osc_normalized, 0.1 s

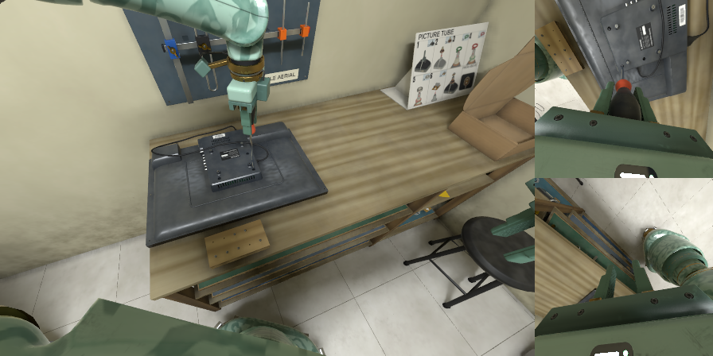R 355 -328 968, -1 1 -100, -100 0 1, 30. L 565 136 959, 2 2 -100, 100 -2 2, 35. Base. Head 11 53. Camera 183 14 1263, 59 12 -80, 20 -98 0

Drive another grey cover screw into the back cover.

[0.000, 0.000, 0.000, 0.000, 0.000, 0.000, 0.46, 0.005, 0.006, -0.005, 0.000, 0.000, 0.000, 1.00, 0.000, 0.000, 0.000, 0.000, 0.000]
